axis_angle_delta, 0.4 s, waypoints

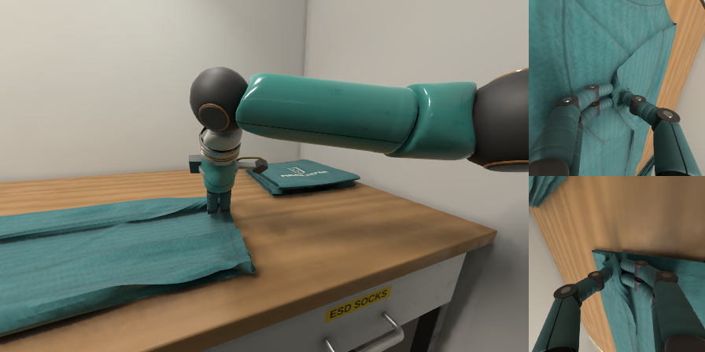R 571 101 31, 60 22 -77, -75 -18 -64, 11, tips 0 -14 145, 12 13 146, -12 13 146. L 307 542 35, 60 22 -77, 72 26 64, 11, tips 0 15 145, 12 -13 146, -12 -13 146. Base. Head 0 15. Camera 192 0 183, 97 0 -26, 0 -100 0

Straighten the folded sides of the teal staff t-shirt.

right position: -0.2 -0.1 0.4; gripper: 2.7; thumb: 0.0 -1.1 0.1; index: 0.0 1.1 0.1; middle: 0.0 1.0 0.1
left position: -0.1 -0.1 0.4; gripper: 2.7; thumb: 0.0 1.0 0.0; index: 0.0 -1.0 0.0; middle: 0.0 -1.0 0.0
base: 0.0 0.0 0.0
